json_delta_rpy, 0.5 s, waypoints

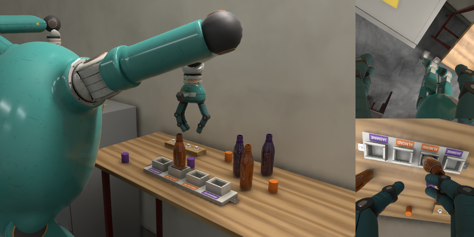R 373 -273 191, 0 0 -100, -22 97 0, 33, tips 0 -26 146, 12 25 146, -12 24 147. L 258 430 296, -1 0 -100, 49 -87 0, 126, tips 0 75 145, 12 -74 147, -12 -74 147. Base. Camera -402 -961 501, 69 67 -26, 70 -72 0

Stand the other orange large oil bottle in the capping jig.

{"right": {"position": {"x": 50.8, "y": -107.9, "z": 6.6}, "rotation": {"roll": 0.0, "pitch": 0.1, "yaw": 36.4}, "grip": 0.27, "thumb": {"thumb_x": 0.0, "thumb_y": -0.1, "thumb_z": 0.0}, "index": {"index_x": 0.0, "index_y": -0.1, "index_z": -0.1}, "middle": {"middle_x": 0.0, "middle_y": 0.1, "middle_z": 0.2}}, "left": {"position": {"x": 0.2, "y": -0.4, "z": 0.2}}, "base": {"forward": 0.0, "left": -0.1, "turn_left": 0.0}}
